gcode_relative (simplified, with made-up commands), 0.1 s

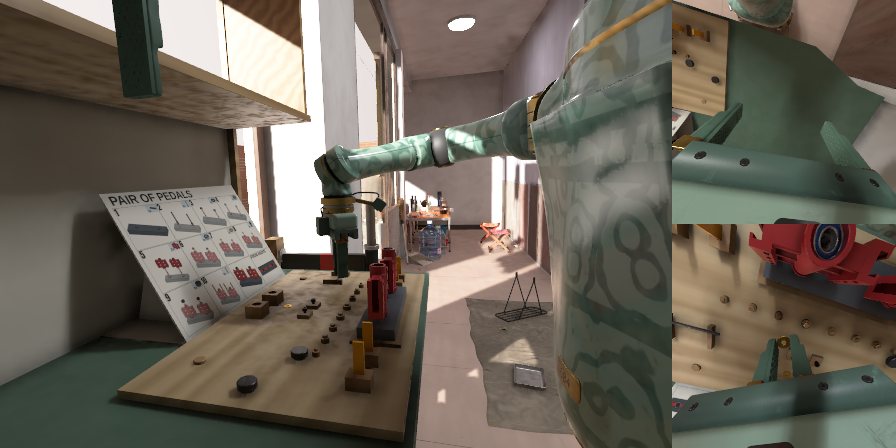R 470 -311 884, 1 0 -100, -47 88 0, 17. L 460 268 1141, 0 0 -100, 0 100 0, 110. Base. Camera 299 397 1078, 24 -96 -13, -97 -24 -5

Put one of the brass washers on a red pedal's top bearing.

T1 G91 G1 X-9.1 Y0.1 Z9.6 A-0.3 B-0.1 C-3.8 S14.7
